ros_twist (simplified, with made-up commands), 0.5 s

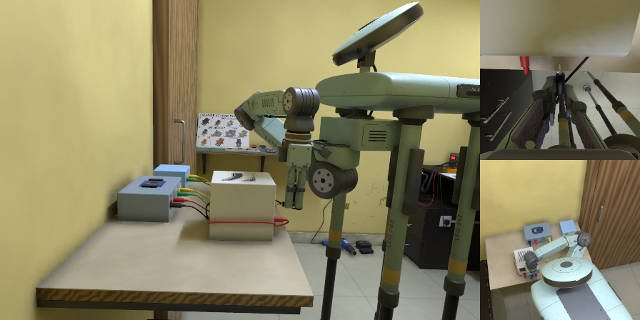R 395 91 73, 0 -1 -100, -23 -97 1, 11. Base. Camera 747 804 307, -28 -95 -17, -96 27 4

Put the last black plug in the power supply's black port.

twist: {linear: {x: 0.012, y: 0.000, z: -0.036}, angular: {x: 0.00, y: 0.00, z: 0.00}}
gripper: {position: 0.000}
cmd_vel: {linear: {x: 0.000, y: 0.000}, angular: {z: 0.000}}
